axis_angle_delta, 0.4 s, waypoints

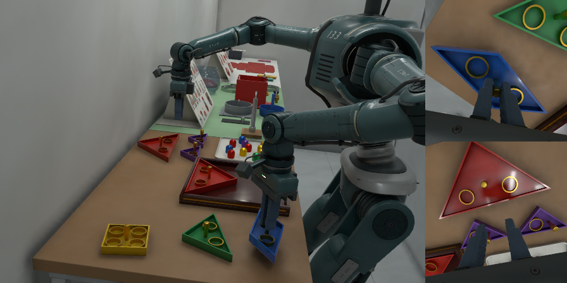R 542 -226 123, 0 0 -100, 0 -100 0, 28. L 239 342 70, 0 0 -100, 47 -88 0, 12. Base. Camera 297 1179 517, 8 -94 -32, -99 -11 8

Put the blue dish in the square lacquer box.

right position: 0.0 0.0 0.0
left position: 2.3 -14.7 1.0; rotation: 0.09 0.01 1.00 5.3; gripper: 0.0
base: 0.0 0.0 0.0
